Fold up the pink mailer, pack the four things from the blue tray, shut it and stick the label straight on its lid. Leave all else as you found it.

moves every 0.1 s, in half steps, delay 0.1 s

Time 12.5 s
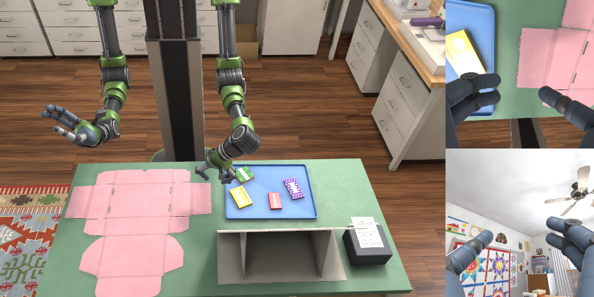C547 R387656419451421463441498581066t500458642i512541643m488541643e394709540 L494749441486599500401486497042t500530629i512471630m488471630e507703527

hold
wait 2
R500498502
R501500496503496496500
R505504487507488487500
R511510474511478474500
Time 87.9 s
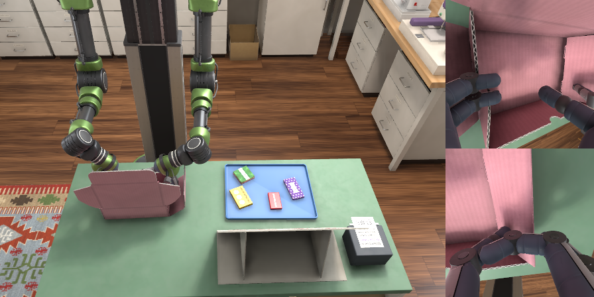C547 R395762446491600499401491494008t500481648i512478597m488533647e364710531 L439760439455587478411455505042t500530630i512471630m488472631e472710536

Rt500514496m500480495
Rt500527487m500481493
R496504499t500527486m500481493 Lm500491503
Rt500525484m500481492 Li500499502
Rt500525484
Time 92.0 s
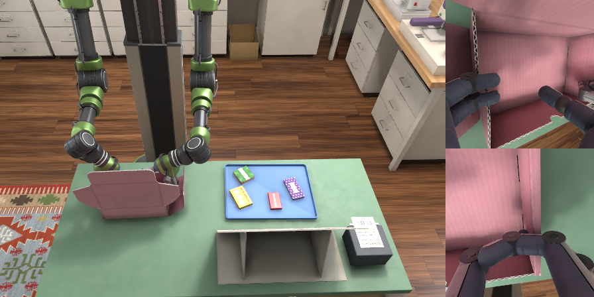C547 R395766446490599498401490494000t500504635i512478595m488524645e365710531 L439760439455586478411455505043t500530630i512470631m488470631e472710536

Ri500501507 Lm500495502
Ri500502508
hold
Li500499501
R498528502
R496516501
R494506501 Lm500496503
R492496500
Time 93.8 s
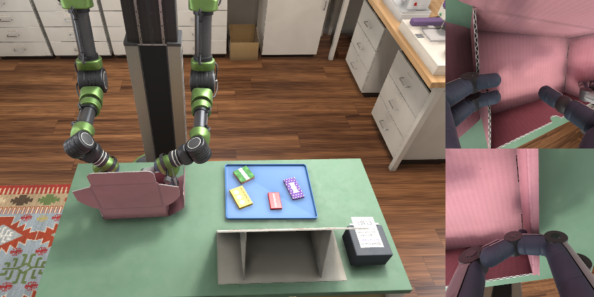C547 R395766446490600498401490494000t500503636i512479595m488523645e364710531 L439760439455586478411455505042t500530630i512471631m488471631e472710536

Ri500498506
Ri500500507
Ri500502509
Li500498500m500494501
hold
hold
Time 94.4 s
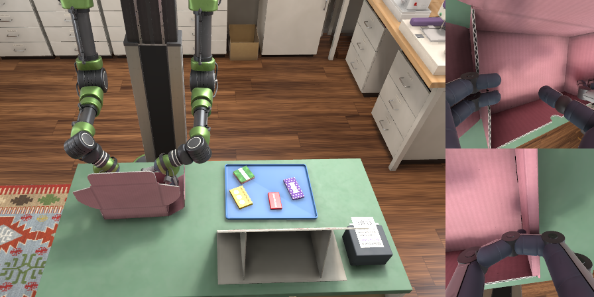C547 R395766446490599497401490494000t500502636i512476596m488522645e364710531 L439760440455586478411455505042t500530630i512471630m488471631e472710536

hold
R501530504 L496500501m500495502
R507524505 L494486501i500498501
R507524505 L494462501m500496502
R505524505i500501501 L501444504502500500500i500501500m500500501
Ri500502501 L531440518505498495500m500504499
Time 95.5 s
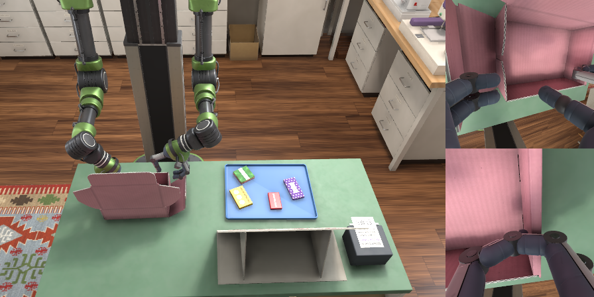C547 R396766445490599498401490494000t500504636i512479595m488524645e365710530 L452746446461591484408461500043t500530630i512470631m488470631e474711540

L617496516518500483500
L620500513516500483500
L620500511514496482500
L612500511510490481500
L578500509
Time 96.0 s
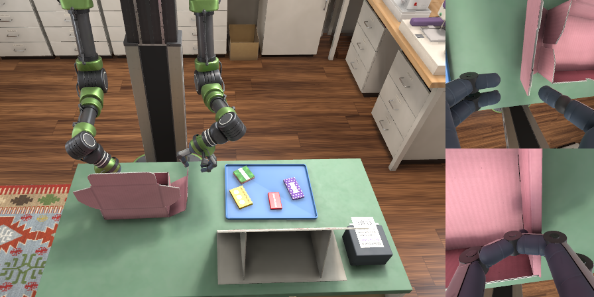C547 R396766445490599498401490494000t500503636i512478597m488524645e365710531 L478744451472596494404472495043t500530630i512470631m488471631e478710536

L540502506
hold
hold
hold
Lt500494506i500508504m500508504
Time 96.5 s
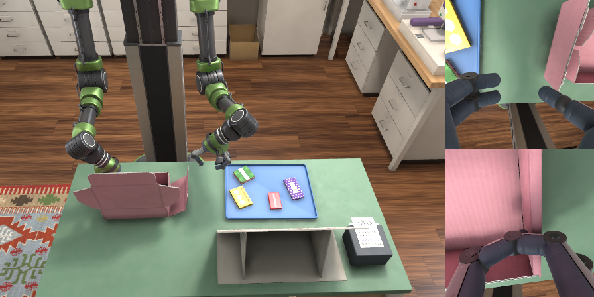C547 R396766445490599498401490494000t500503636i512478597m488524645e365710531 L488744453477597495403477491043t500530630i512470631m488471631e480710536

Lt500492507
Lt500492507i500512499m500508504
Lt500492506i500516493m500505504
Lt500491505i500516492m500501504
Lt500491504i500515491m500499504
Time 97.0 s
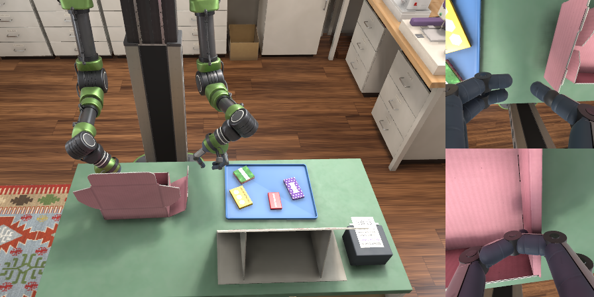C547 R396766445490599498401490494000t500503636i512478597m488524645e365710531 L488744453478597495403477491020t500521639i512486630m488479637e480710536

Lt500492504i500514490m500496504
Lt500496504i500513489m500495504
Li500511489m500495504
Li500510488m500495504
Li500509489m500495503
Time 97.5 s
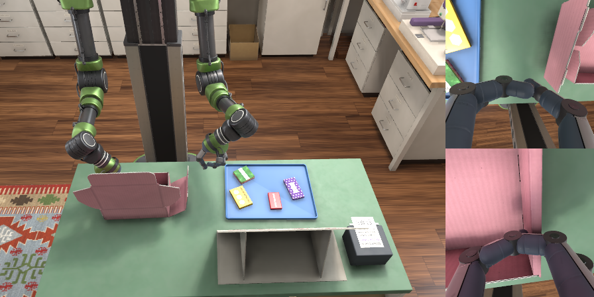C547 R396766445490599498401490494000t500503636i512478597m488524645e365710531 L488744453478597495403477491005t500512645i512506614m488473643e480710536

Li500509491m500495503
Li500508492
Li500508493
L496502497i500506494
Li500504496
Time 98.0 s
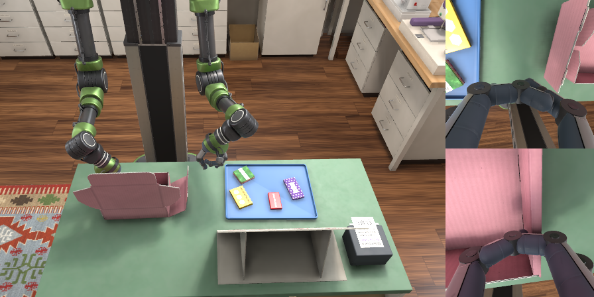C547 R396766445490599498401490494000t500503636i512478597m488524645e365710531 L488744453478597495403477491002t500512645i512518602m488467647e480710536

hold
hold
L494542491502504509500
L487578485505508517500
L467600483503510527500
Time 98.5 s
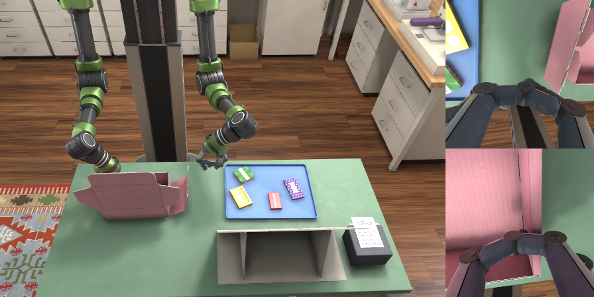C547 R396766445490599498401490494000t500503636i512478597m488524645e365710531 L488747452475597496404475492001t500512645i512522598m488467647e480710535

L445588487500506531500
L424556494500502533500
L411522495500500533500
L405492496498500530500
L405474496499500528500
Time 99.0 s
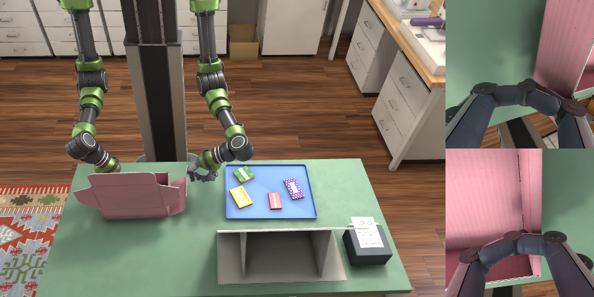C547 R396766445490599498401490494000t500503636i512478597m488524645e365710531 L474760450453589498412453495001t500512645i512522598m488467647e481709533

L409470497498500522500
L413474496499500516500
L419488497499500504500t500502501
L425500496500500490500t500503501
L439510499501500472500t500504501
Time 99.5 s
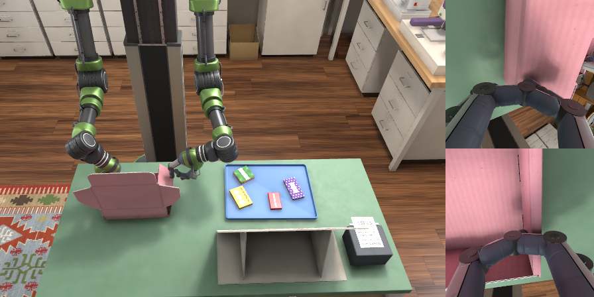C547 R396766445490599498401490494000t500503636i512478597m488524645e365710531 L456754449443582497418443496000t500512645i512522598m488467647e477710535

L452516497502500460500
L464520497504500450500
L472524497502500445500t500501501
L480524498503500443500t500499501
L486526499503500443500t500497500
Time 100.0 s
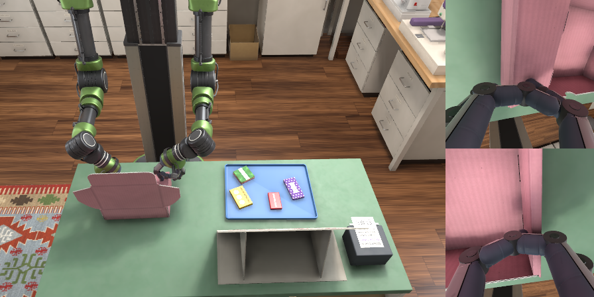C547 R396766445490599498401490494000t500503636i512478597m488524645e365710530 L448758449472596499404472495003t500514646i512522598m488467647e473710536

L492528498503500443500t500496499
L496530499502500447500t500496499
L498524500501500462500t500498499
Lt500500499
Lt500501500
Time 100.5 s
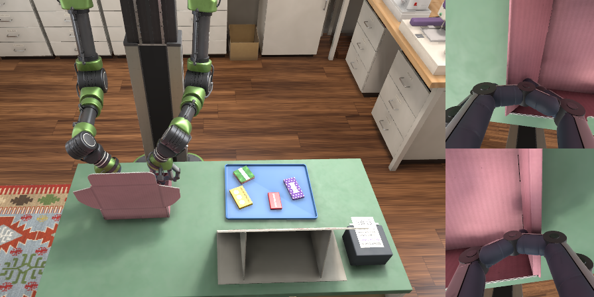C547 R396766445490599498401490494000t500503636i512478597m488524645e365710530 L447762448508600500400508495000t500510645i512522598m488467647e468709534

Lt500503501
Lt500504502
Lt500504502
Lt500503501m500509500
Lt500501500m500513501
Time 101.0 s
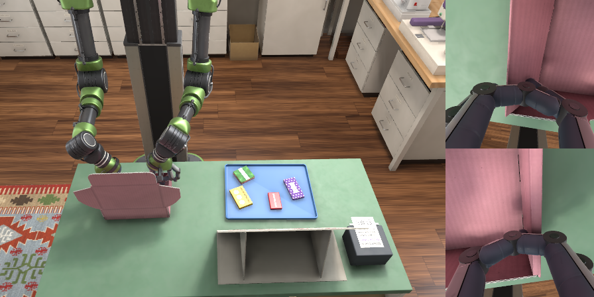C547 R396766445490599498401490494000t500503636i512478597m488524645e365710530 L448762449509600500401509495003t500515646i512522598m488467647e468709533

Lt500499500m500520495
Lt500484494m500520494
Lt500480492m500519493
Lm500519492
hold
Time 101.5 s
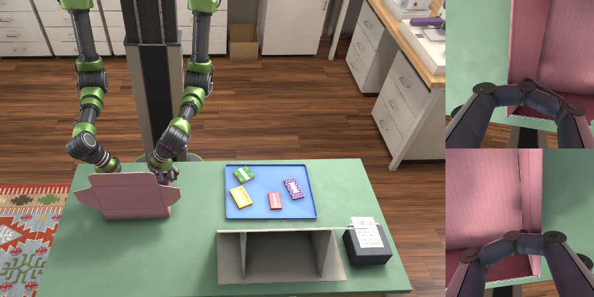C547 R396766445490599498401490494000t500503636i512478597m488524645e365710531 L448762449509600500401509495000t500511645i512522598m488481645e468709533

L500502498
hold
hold
hold
L498510498
L498518498
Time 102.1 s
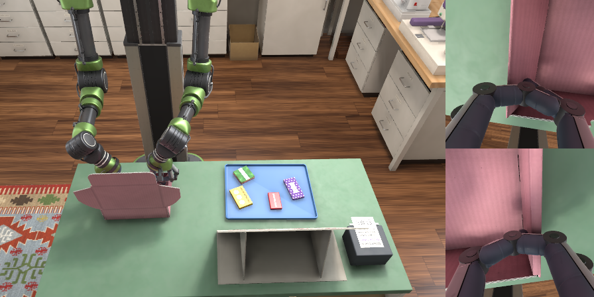C547 R396766445490599498401490494000t500503636i512478597m488524645e365710531 L448762449509600500401509495000t500510645i512522598m488481645e468709533

L498524498
L498528500
L498532500
L498536500
L498538500
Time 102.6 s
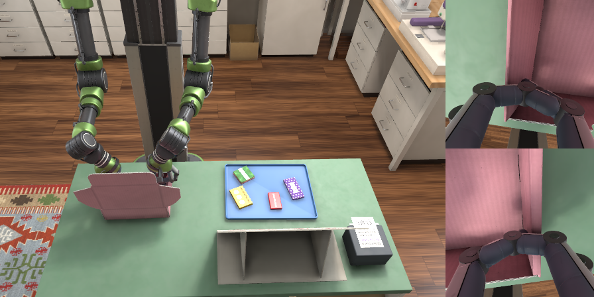C547 R396766445490600498401490494000t500503636i512478597m488524645e365710530 L447764449509600500401509495000t500507643i512522598m488480644e468709533

L500538500
L500536500
Li500499502
Li500498504
hold
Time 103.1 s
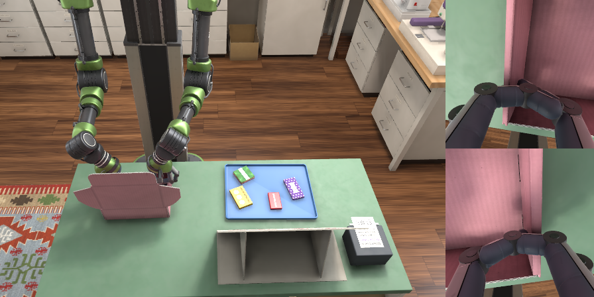C547 R396766445490600498401490494000t500503636i512478597m488524645e365710530 L447765448510600499401510495000t500503642i512523595m488480644e468709533

hold
hold
L498520500
L498508500
L496502499
L496498499i500499503
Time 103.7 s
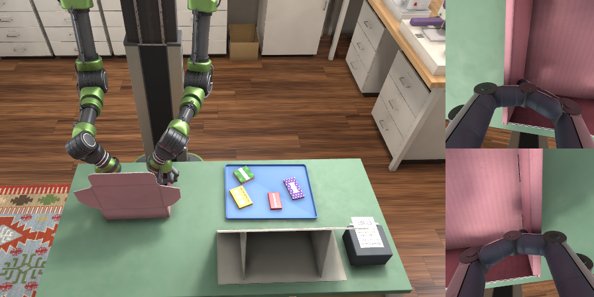C547 R396766445490600498401490494000t500503636i512478597m488524645e365710530 L447765448510599500401510495000t500503642i512522596m488480644e468709533

L496502499i500499503
L496508499i500499504
L496518499
L496526499i500499502
L496534499
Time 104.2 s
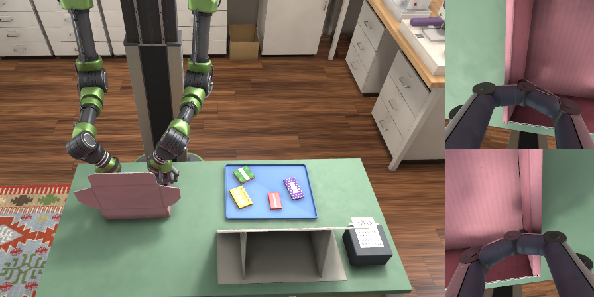C547 R396766445490599498401490494000t500503636i512478597m488524645e365710530 L447765448509600500401509495000t500504642i512522598m488480645e468709533

L496540499
L496540499i500500501
L496540501i500500503
L496538501i500499506
Li500499509
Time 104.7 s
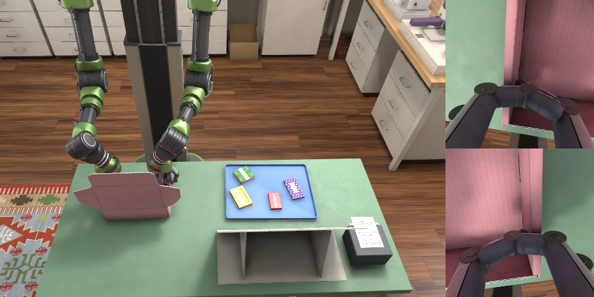C547 R396766445490600498401490493000t500503636i512478597m488524645e365710530 L447766448510599499401510495000t500501641i512523594m488480644e468709533

Li500497510
Li500496512
hold
hold
Rt500501500i500501500m500487496
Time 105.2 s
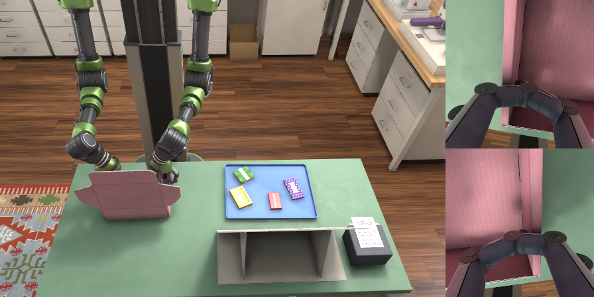C547 R396766445490600498401490494000t500503636i512478597m488524645e365710530 L447766448511599498401510495000t500501641i512523596m488479644e468709534

Rt500478511m500516501
Rt500472511m500518501
Rt500471510i500501503m500520502
Rt500478503i500501506m500516499
Rt500492500i500501508m500507499
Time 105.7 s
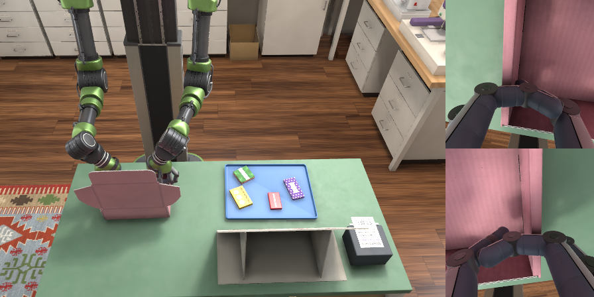C547 R396766445491600498401491494019t500474648i512478595m488542647e365710530 L447766448511599498401511495000t500501641i512523596m488479644e468709533

Rt500500498i500501508m500501498
Ri500501508m500498499
Rt500502499i500502508
Ri500502506
Ri500503504
Ri500504501
Ri500504500
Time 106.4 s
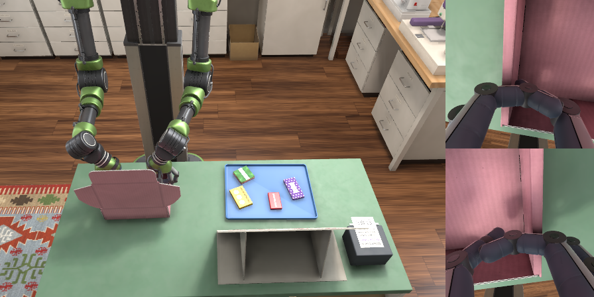C547 R397766445491600498401491494023t500472646i512478598m488545645e365710530 L447766448511599498401511495000t500501641i512523596m488479644e468709533

Ri500504500 Lt500509504i500498502m500500499
Ri500502502 Lt500522506i500497503m500485501
Ri500500505 Lt500523506i500496504m500483502
Ri500499506 Lt500515502i500495507m500482501
Ri500498505 Lt500502500i500496512m500485499
Ri500498505 Lt500496499i500496512
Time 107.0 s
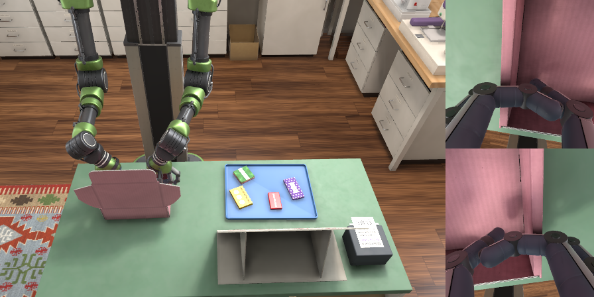C547 R396766445491600498401491494023t500472646i512479595m488545645e365710530 L447767448510600498401510495013t500523647i512521593m488463646e468709534

Ri500499506 Lt500495499i500496511m500496499
Ri500500507 Li500497510
Ri500502507 Li500498509
Ri500504506 Li500499508
Ri500506505 Li500500507
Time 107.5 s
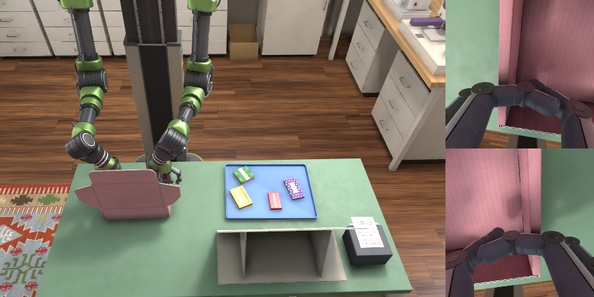C547 R396766445491600498401491494022t500472646i512476598m488545645e365710530 L447766448510600498401510494013t500519646i512521597m488455645e468709534

Ri500506504 Li500501506
Ri500506503
Ri500504503 Li500499506
R493520505i500502503 L500528502i500497507
R493502505i500499505 L500510502i500495507
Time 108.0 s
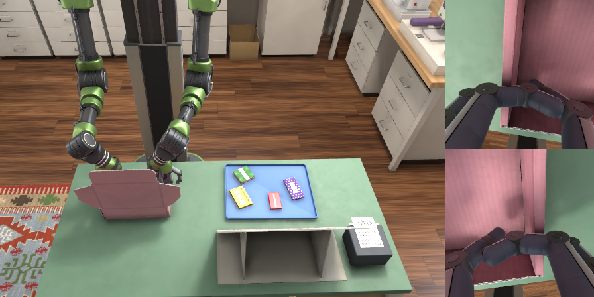C547 R397766445491600498401491494024t500472646i512481596m488545645e365710530 L447766448509600498401509494012t500519646i512524596m488455645e468709534

R495480505505502497500i500497503 L502486502i500494508
R495454503503502494500i500495502 L502460500506500503500i500493507
R494428501502502492500t500501500i500496500 L504430501502500509500i500494504
R491414502500500488500t500506500i500499499m500500501 L506410503502500513500t500499500i500500497m500501501
R489414502501500486500t500509499i500502498 L505408505501500515500t500498500i500503495
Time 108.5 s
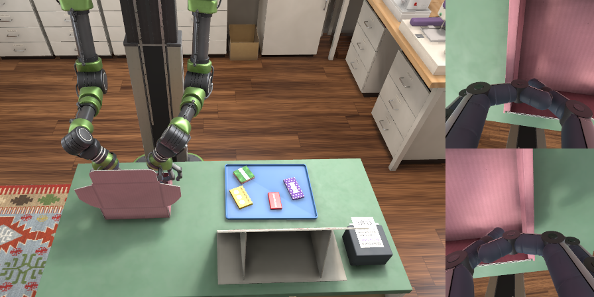C547 R396758446494600500400494495021t500472646i512476599m488545645e364710531 L448759448506600500400506495015t500519646i512517603m488455645e468710534

R490440500t500509499 L504434503i500504495m500501501
Rt500507499m500499501 Lt500498500i500503497m500500501
R494496499502500498500 Lm500500501
L498502500500500500500
hold
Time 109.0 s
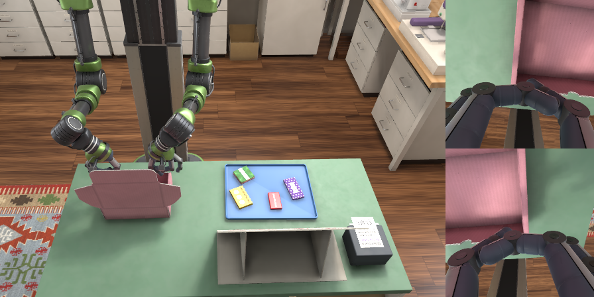C547 R396748446500600500400500495011t500483645i512478597m488544646e364710530 L448748448501600500400501495010t500516646i512521598m488455646e469709533

Rt500501500
hold
L496504499
R496504501
L496506501
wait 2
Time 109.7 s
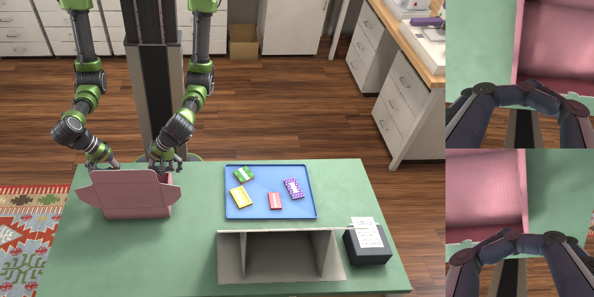C547 R396748446500600500400500495010t500484645i512478597m488544646e364710530 L448748448501600500400501495010t500516646i512521598m488455646e469709533

hold
hold
Lt500508503i500496515m500496502
Lt500528505i500474541m500486502
Lt500546502i500430550m500479501
Lt500547497i500415532m500480499
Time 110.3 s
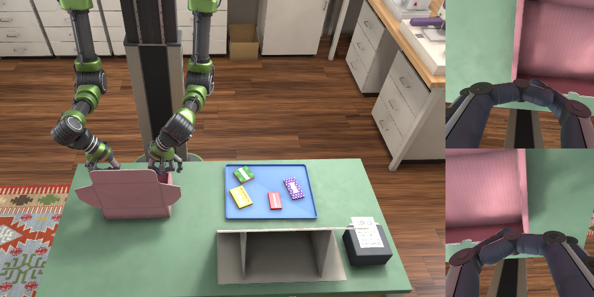C547 R396748446500600500400500495010t500484645i512478597m488544646e364710530 L448748449501600500400501495025t500526649i512517616m488450648e469709533

Lt500532495i500437510m500484498
Lt500517495i500466496
Lt500507498i500483496
hold
Ri500500501
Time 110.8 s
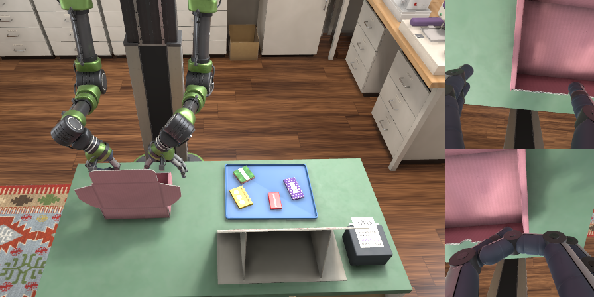C547 R396748446500600500400500495010t500484645i512478597m488544646e364710530 L448748449501600500400501495126t500575646i512431648m488427647e469709533

Rt500492503i500505515m500505501
Rt500473506i500525541m500514502
Rt500455503i500568550m500522501
Rt500454498i500582534m500520500
Rt500467494m500516498
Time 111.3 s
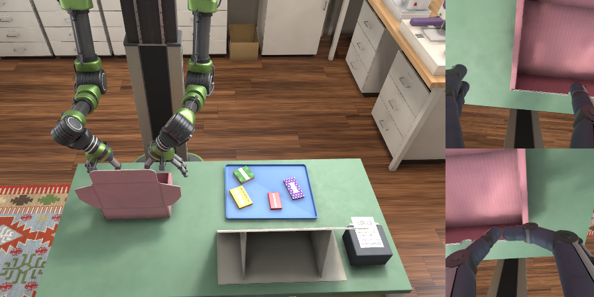C547 R396748446500600500400500495054t500459651i512502638m488558649e364710530 L448748449501600500400501495126t500576646i512426647m488426647e469709533

Rt500483495i500536496
Ri500519495
Rt500497499
R490500500500500498500t500504500i500500499m500496500 L504502499t500495500i500504500m500504500
R459490500497500493500t500512500i500489499m500488500 L545502500500496500500t500487500i500512500m500512500
